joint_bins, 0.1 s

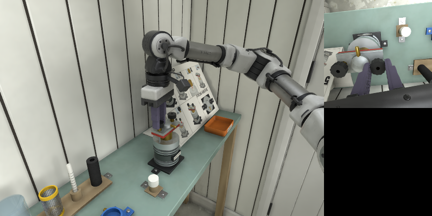R joints 39 105 -72 108 -70 101 -127, 662 134 171, 1 0 -100, -35 94 0, 27. Torso joints 526. Camera 276 469 445, 68 -61 -41, -67 -74 -2

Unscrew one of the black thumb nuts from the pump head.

128 128 128 128 128 128 128 87 128
